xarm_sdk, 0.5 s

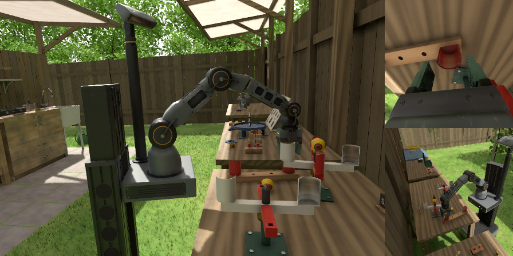R 607 27 123, 0 0 -100, 100 -9 0, 66. Base. Camera 124 -1038 468, 6 98 -19, 100 -7 -5
arm.set_servo_cartesian([606.6, 26.9, 123.4, 179.9, -0.1, 84.7])
arm.set_gripper_position(599)
base.move(0.0, 0.0, 0.0)

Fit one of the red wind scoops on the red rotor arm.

arm.set_servo_cartesian([606.2, 25.7, 84.1, 179.9, -0.1, 85.2])
arm.set_gripper_position(536)
